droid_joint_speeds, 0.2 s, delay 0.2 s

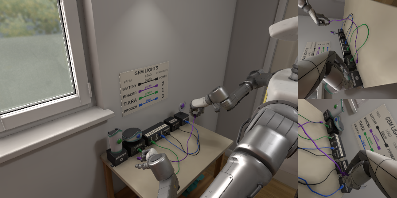R joints 39 70 -72 141 8 -77 57, 512 -262 179, 23 -34 -91, 89 44 6, 1, tips 17 38 133, 18 61 134, 7 49 67, -11 47 60. L joints 16 64 -58 124 -13 -31 5, 547 233 121, 77 17 -61, -21 98 0, 16, tips 15 -28 134, 16 -74 135, 7 -47 80, -11 -43 71. Torso joints 803. Base. Camera 68 752 777, 58 -71 -41, -78 -63 -1

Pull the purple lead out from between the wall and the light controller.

[-0.50, 0.11, -0.17, -0.05, -0.64, 0.19, 0.28, 1.00, 0.000, 0.000, 0.000, 0.000, 0.000, 0.000, 0.000, 0.000, 0.000, 0.000, 0.000, 0.000, 0.00, 0.00, 0.00, -0.01, 0.00, 0.00, 0.00, 0.85, 0.000, 0.000, 0.000, 0.000, 0.000, 0.000, 0.000, 0.000, 0.000, 0.000, 0.000, 0.000, 0.002, 0.000, 0.000, 0.00]
